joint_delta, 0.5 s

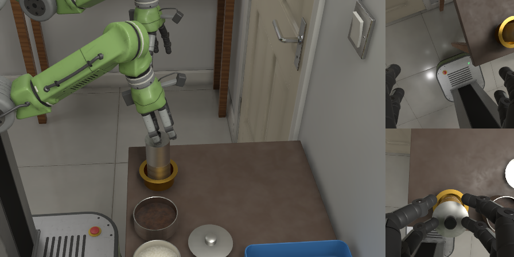R joints -6 -45 60 104 133 129 -135, 397 -165 165, 29 2 -96, 8 -100 0, 32, tips 18 -24 147, 18 24 147, -18 24 147, -18 -24 147. L joints -20 -44 86 79 120 155 -155, 379 64 213, 5 -12 -99, -38 -92 9, 126, tips 18 74 147, 18 -74 147, -18 -74 147, -18 74 147. Torso joints 774. Base. Camera 370 -1053 907, 8 76 -64, 100 -9 2

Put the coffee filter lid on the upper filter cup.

R500490532496479532479503t500499500i500502500m500501500r500499500 B500500500
